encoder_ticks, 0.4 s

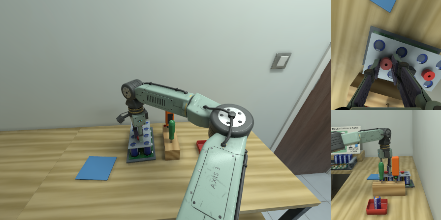R joints 53 109 -89 95 109 -90 122, 749 -36 101, 0 0 -100, 98 17 0, 26. Torso joints 600. Base. Camera 243 -25 553, 82 -23 -52, -27 -96 0
2651,3288,1041,3125,3286,1024,3434,26,600,0,0,2048

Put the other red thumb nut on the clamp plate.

2649,3318,1009,3125,3315,1054,3882,41,600,0,0,2048
